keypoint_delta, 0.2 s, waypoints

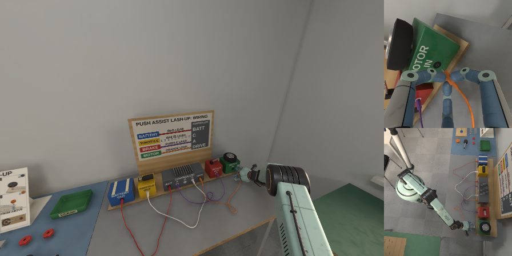R 339 690 755, -27 56 78, 19 83 -53, 11, tips 0 -13 132, 13 7 133, -12 6 132. Base. Head -19 23. Camera 739, 0 39 92, 100 0 0

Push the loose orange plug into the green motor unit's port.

R500500500502509494498491506t500501500i489498493m510500494 B500500500 E498496
